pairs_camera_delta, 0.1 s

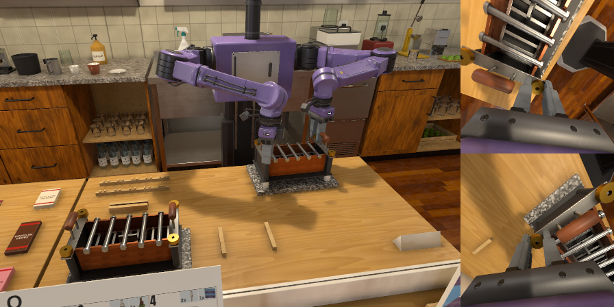R 123 13 987, 0 87 49, 31 -47 83, 25. L 328 -68 1128, 1 87 49, -42 -44 79, 24. Base. Camera 636, 0 -87 -49

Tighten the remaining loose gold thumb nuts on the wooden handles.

R: position x=+0 y=-1 z=-1 rotation rx=+0.0 ry=-26.7 rz=-15.2 grip=+15 | L: position x=-1 y=+0 z=-1 rotation rx=-0.2 ry=-27.1 rz=-15.0 grip=+15
